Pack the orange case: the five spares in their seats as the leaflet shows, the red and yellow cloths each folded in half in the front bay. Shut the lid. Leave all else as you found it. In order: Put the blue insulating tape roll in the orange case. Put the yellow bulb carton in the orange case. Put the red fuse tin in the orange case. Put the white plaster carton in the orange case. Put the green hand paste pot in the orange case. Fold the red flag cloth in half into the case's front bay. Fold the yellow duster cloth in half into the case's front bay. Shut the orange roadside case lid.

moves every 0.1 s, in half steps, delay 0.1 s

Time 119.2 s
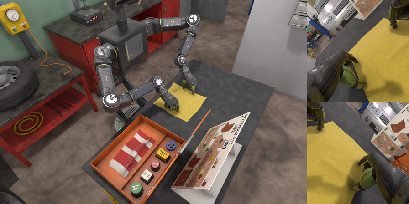C547 R518728453501600500586499450043t515506625i515586626m506543569r490540561l479539556e434674418 L550728493500600499432501574046t515495625i515413626m506456569r490460561l479460556e561642572

Rm500500497r500501497l500500498 L501510504502502502500t501488500m500500497r500499497l500500498
R496510499500498502500t501513499i501488499m500500497r500501497l500501498 Li501509500m500500497r500499497l500499498
Rt501514499i501487499l500501498 L499510504500502500500m500500497l500499498
Rt501514499i501487499m500501498r500501498 Lt500490499i501510499m500499498r500499498l500499498
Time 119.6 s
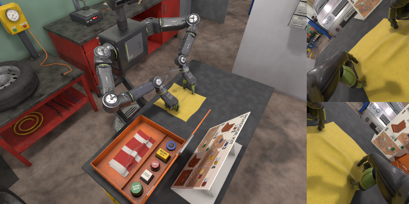C547 R518728453501600500587499451036t515511624i515580625m506543565r490541558l479540553e434674418 L550728493500600500433500574042t515492625i515414626m506456565r490459558l478459553e561642572

R496510501t500514498i501487498l500501499 L499512504502502500500t500489499i501509499
R498510500500498502500t501514498i501489498m500501499r499501499 Lt501487499i501510499r500498499
Rt501515498i501491499m500501499r499501499l500501499 L500510502t501485499i501512499
R501508496498498500500t501514498i500494499 L500510502500502502500t500484499i501512499
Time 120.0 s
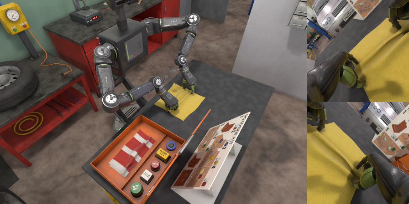C547 R517728453500600501588500452023t515518624i516567624m506544563r490542556l478541551e434674418 L550729493500600500434501575038t515490625i515419626m506455563r490458556l478458551e561642572

Rt501515498i500496499 Lt501484498i501512498
Rt501516498i500496499r500501500 L502510502500502500500t501484498i501511499
Lt501484498i501509499
R503508493500498498500t501516498i500497500 Lt501484498i500506499
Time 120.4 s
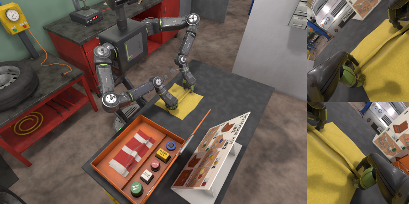C547 R517728454499600500588501453019t515520624i516561623m506545563r490543556l478542551e434674418 L549729493499600500435500576026t515484624i516431624m506455563r490457556l478458551e561642573

R503508493t501516497i500497500 L506508499500502498500t501483498i500506499
Rt501516497i500497500 Lt501482497
R503506493t501515497i500497499 Lt501482497i500504499
R503504493498498498500t501514497i500497499 L508506497t501483497i500503499
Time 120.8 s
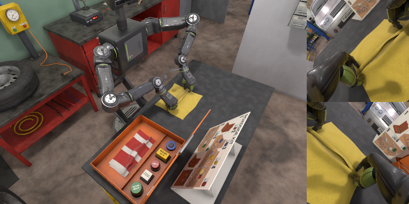C547 R517728454500600501589501454012t515525624i516558623m506545562r490543556l478542551e433674418 L549729493499600500436499577020t515481624i516438623m506455563r490457556l478458551e561642573

R503504495 L506504499500502498500t501485497i500503499
R502502498i500497500 Lt500488498i500503500
R500500498t500506499 L502500500
R500498498500498500500t500506499 Lt500492499i500503500
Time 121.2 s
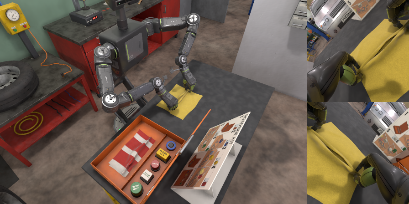C547 R517729453500600500589500455001t516534622i517555622m506545562r490543556l478542551e433674417 L550729493500600500437500578006t516469622i516441623m506455563r490457556l478458551e561642573

Rt500506499i500497499 L500498500498502500500t501493499i501504499
Rt500506499 Lt501494499i501505499e501508510
Ri500497499 Lt500494499
R498498500t500505499i500496499 Lt500495499i500504499
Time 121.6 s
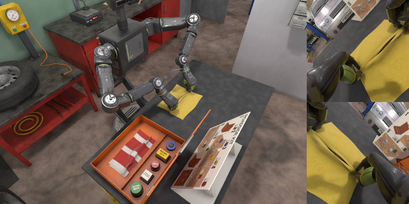C547 R518729453500600500590500455000t516538622i517554622m506545562r490543556l478542551e433673417 L550729493500600500437500578000t516462622i517443623m506455563r490457556l478458551e561642574

R498498500 L498498502t500495499i500505499
Ri501495499 Lt500494499
R498498500t501505499 Lt500494498i501506498
Ri501494499 Lt500493498
Rt500506498 Li501507499
R498494502t500507498i501494498 L500494500i501506499
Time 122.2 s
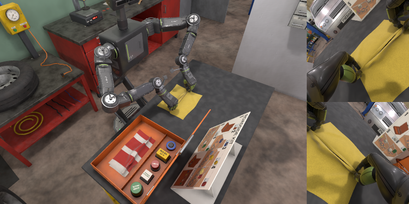C547 R518728453500600500590500455000t516538623i517554623m506545562r490543556l478542551e433673417 L550729493500600500438500578000t516461623i517444623m506455563r490457556l478458551e561643574

R498490502t500508498i501493498 L500488500i501507498
R500482502 L498480502t500491497i501508497
R500472500 L498474502
R498464500t500509497i501492497 L498466502
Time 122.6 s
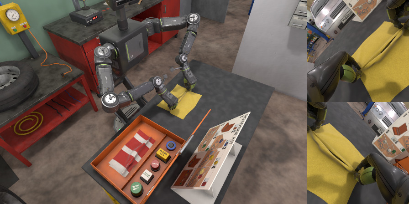C547 R518726453500600500589500455000t516538623i517554624m506545562r490543556l478542551e433672417 L550726493500600499437500578000t516461623i516445624m506455563r490457556l478458551e561641575

R498460502 L498460500
R498466502 L498466500
R498482502
L498496502
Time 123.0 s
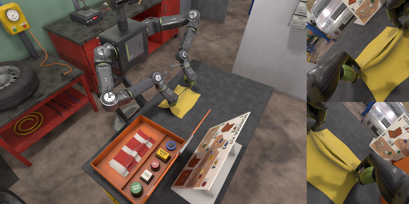C547 R517719453500600500589500455000t516538623i517554624m506545562r490543556l478542551e433669416 L550719493500600499437500578000t516460623i516445624m506455563r490457556l478458551e560637577

hold
hold
hold
R498488500 L498486500
R498476500 L498472500
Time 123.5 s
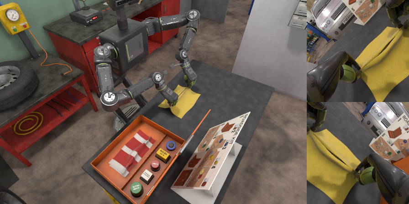C547 R518719453500600500589500455000t516538623i517554624m506545562r490543556l478542551e433669416 L550719493500600500437500578000t516460623i516445624m506455563r490457556l478458551e560637577

R498456500 L498454500
R498440502 L498440502e492460511
R498428502 L498428502502500500500e487450510
R498424502 L498424502e486452512
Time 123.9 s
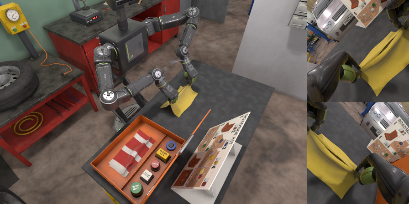C547 R518711453500600500589500455000t516538623i517554624m506545562r490543556l478542551e434665415 L550711493500600499437500578000t516460623i516445624m506455563r490457556l478458551e559632579

R495426505 L492426503502500502500e486456514
R487430508501500504500 L485428506502500502500e486458512
R476436514503500508500 L472436514507498505500
R466440519505500509500 L463444520509496507500
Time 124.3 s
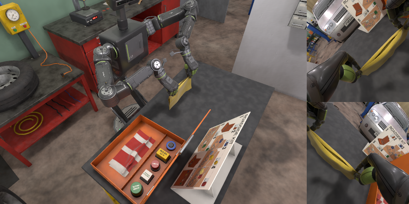C547 R516695453499600500589501455000t516538623i517554624m506545562r490543556l478542551e435657414 L548695494499600501437499578000t516460623i516445624m506455563r490457556l478458551e556622582

R459444524506500511500 L455446523509496507500
R455446527506500513500 L451446526511494508500
R457450525506502511500 L453450525511494508500
R461454522506502511500 L457454523511496508500
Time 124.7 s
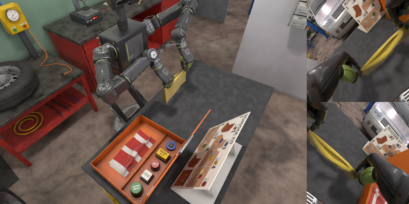C547 R508683458491600504589510455000t516538623i517554624m506545562r490543556l478542551e436650414 L539683498494600507435490575000t516461623i516445624m506455563r490457556l478458551e553614584

R470464519505500509500 L466466517509498507500e484474500
R480476513503500506500 L477476511505498505500
R489488506501500504500 L489488506502498502500
hold
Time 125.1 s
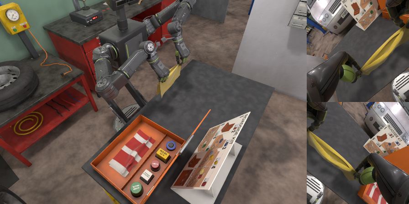C547 R501676462485599507588516455000t516538623i517554624m506545562r490543556l478542551e436645414 L532676502489599513434483573000t516461623i516445624m506455563r490457556l478458551e550609584

hold
hold
hold
hold
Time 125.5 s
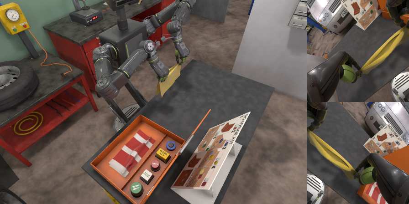C547 R501676462484598507588517455000t516538623i517554624m506545562r490543556l478542551e436645414 L532676502489598513433483572000t516461623i516445624m506455563r490457556l478458551e549608584

B500496500
B500490500
B500482501
B501474501
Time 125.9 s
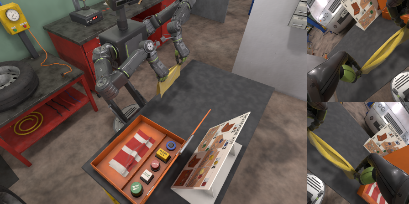C547 R500676461484598507588517455000t516538623i517554624m506545562r490543556l478542551e435645413 L531676502488598513433483572000t516461623i516445624m506455563r490457556l478458551e548608583

B501466501
B501460500
B500454501
B500449501
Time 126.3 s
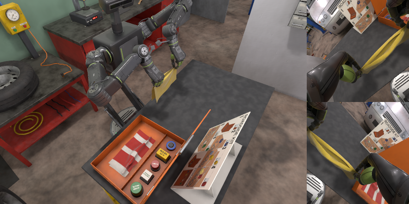C547 R492676450484598507588517455000t516538623i517554624m506545562r490543556l478542551e427645402 L523676490488598513433483572000t516461623i516445624m506455563r490457556l478458551e540608571

B501444501
B501440501
B501437502
B501435502
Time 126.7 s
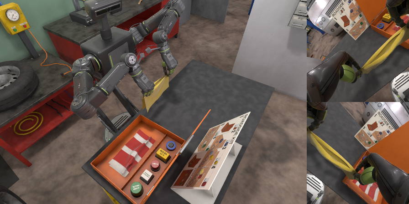C547 R478676431484599507588517456000t516538623i517554624m506545562r490543556l478542551e413645383 L509676472488598513433483572000t516461623i516445624m506455563r490457556l478458551e526608553

B501434502
B501433501
B501435501
B501436501
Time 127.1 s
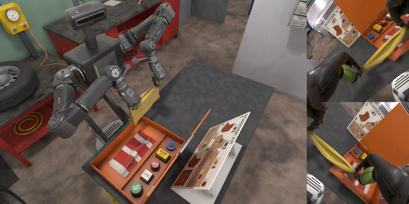C547 R462676408484598507588517456000t516538623i517554624m506545562r490543556l478542551e397645360 L492676449488598513432483572000t516461623i516445624m506455563r490457556l478458551e509609531

B501439502
B501443502
B501447501
B501452501
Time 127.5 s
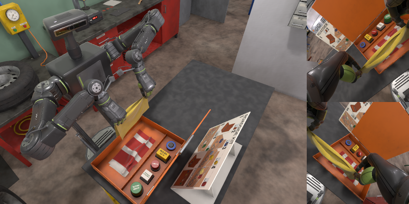C547 R446676387484599507588517457000t516538623i517554624m506545562r490543556l478542551e382645339 L477676428489598513432483571000t516461623i516445624m506455563r490457556l478458551e493608510

B501458501
B501465501
B500472501
B500479501
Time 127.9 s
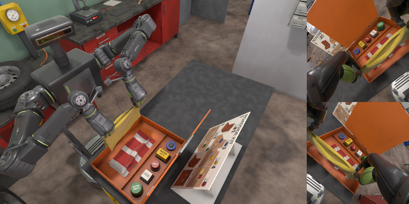C547 R436676372484599507589517457000t516538623i517554624m506545562r490543556l478542551e372645324 L466676413489598513432483571000t516461623i516445624m506455563r490457556l478458551e482609495

B500487500
hold
hold
hold
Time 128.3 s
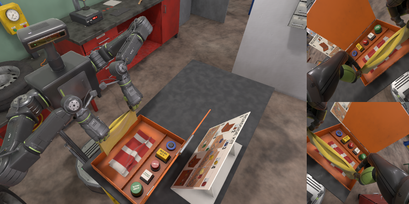C547 R432676367484599507589517457000t516538623i517554624m506545562r490543556l478542551e369645319 L462676408489598513432483571000t516461623i516445624m506455563r490457556l478458551e478609491

B500500500
hold
hold
hold
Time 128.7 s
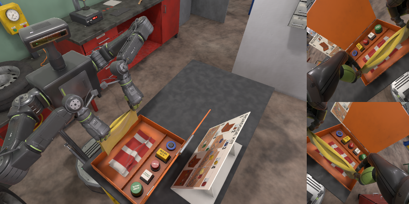C547 R433676368484598507589517457000t516538623i517554624m506545562r490543556l478542551e369645319 L463676409488598513432483571000t516461623i516445624m506455563r490457556l478458551e479608490

R495508505 L495508505
R489518508 L491520507
R483536511500502500500 L485536510
R481550511 L481550511
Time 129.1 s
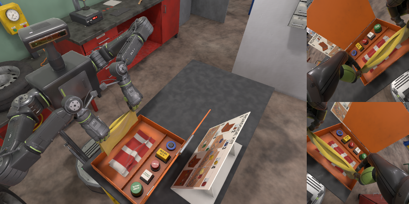C547 R431678368484599507588517457000t516538623i517554624m506545562r490543556l478542551e368646318 L462678409488598513432483571000t516461623i516445624m506455563r490457556l478458551e479609490

R485558506 L485558508
R494558501500500502500 L494560501500500502500
R509558493503500504500 L509558491501500504500e515526478
R524554482503502504500 L524554482503500504500
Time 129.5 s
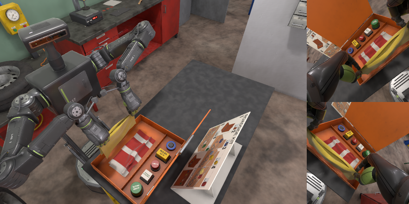C547 R429690369484598508588518456000t516538623i517554624m506545562r490543556l478542551e366652318 L459690410488598513432482571000t516461623i516445624m506455563r490457556l478458551e482614487

R533550475503502506500 L533550477503500504500
R536550472503500506500 L537550474505500505500
R538548472503500506500 L538548472505500505500
R538548472503500506500 L538546472505500503500
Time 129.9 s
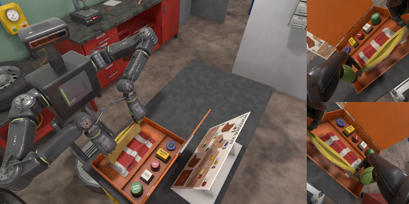C547 R435701364479597510587523456000t516538623i517554624m506545562r490543556l478542551e366658318 L466702405484597516433477571000t516461623i516445624m506455563r490457556l478458551e485620481

R538548472503500506500 L538546472505500503500
R536548472503500506500 L538548470503500504500e505526465
R538548472503500504500 L538548470503500504500e505530467
R536548472503500504500 L538546472505500505500e505536467
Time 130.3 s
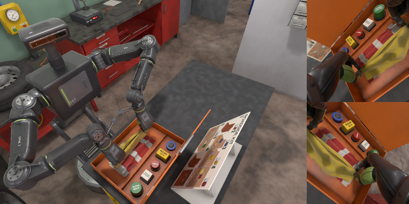C547 R444712358474596513586529457000t516538623i517554624m506545562r490543556l478542551e370663320 L474713399481596520434472570000t516461623i516445624m506455563r490457556l478458551e487627474

R533542475503500506500 L533542475505500505500e503534467
R527534480503500506500 L527534480503500504500e500526470
R518522487 L518524487502500502500e499518478
R509510493500500502500 L509512495502500502500e500514488
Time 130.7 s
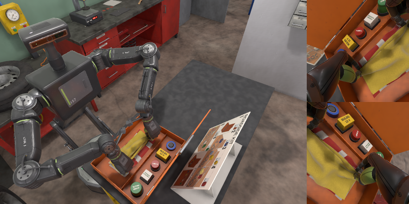C547 R451722352470594515584534458000t516538623i517554624m506545562r490543556l478542551e374667322 L482722393477594524435467569000t516461623i516445624m506455563r490457556l478458551e487634467

R504502497 L502502498
L500498500
hold
hold
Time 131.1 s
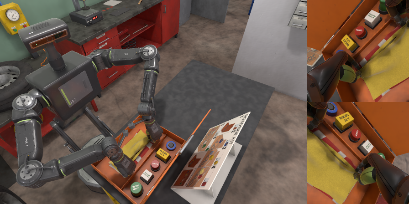C547 R453724351469594515584535458000t516538623i517553624m506545562r490543556l478542551e375667323 L483724392476594525436466568000t516461623i516445624m506455563r490457556l478458551e487635466

hold
Li501507498
Lt500497499i500503499m500500502r500501502l500501501
Lt499506501i499494501m500501503r500501503l500501503
Lt499512501i498489501m500501509r500502508l501503506
Lt500513501i499488501r500501505l501502507
Lt500508501
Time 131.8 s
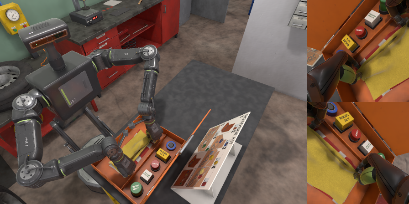C547 R453724351469594515584534458000t516538623i517553624m506545562r490543556l478542551e375667323 L483724392476594525436466568006t515468624i515437625m507456569r490459562l478461556e487635466

Li500497501m500500503r500500502
hold
Lr500500502
Rt500504499i500497499m500500502r500499502l500499501 L502494498r500500502
Rt499495501i499507501m500499507r500497504l501498505 L507488495
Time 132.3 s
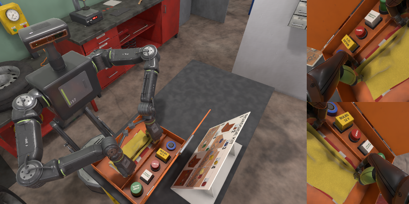C547 R453724351469594515584534458000t516538623i517553624m506545562r490543556l478542551e375667323 L483724392476594525436466568015t515474625i515432626m507456574r490459565l479461559e487635466

R502494500t499489501i498513501m500500507r500498508 L515474492
R507488495t499488501i498514501m500499509r500499505l501499507 L519460491
R513478490i499508501 L519440495
R514468486t500497500r500500502l500499502 L516418502498498498500t500505500i500495500
